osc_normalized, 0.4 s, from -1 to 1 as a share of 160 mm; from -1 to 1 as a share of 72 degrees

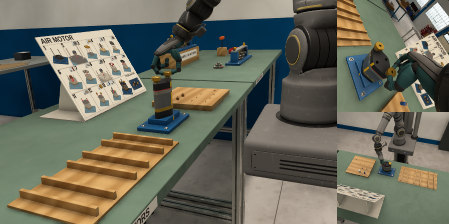R 456 -68 133, -1 0 -100, 88 47 -1, 11, tips 13 22 91, 15 54 92, 6 36 55. Base. Camera 50 783 306, 41 -86 -29, -91 -42 -5

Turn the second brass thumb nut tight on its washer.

[-0.007, 0.001, -0.001, -0.001, -0.003, -0.367, 1.00, 0.000, 0.000, 0.000, 0.000, 0.000, 0.000, 0.000, 0.000, -0.009, 0.000, 0.000, 0.000]
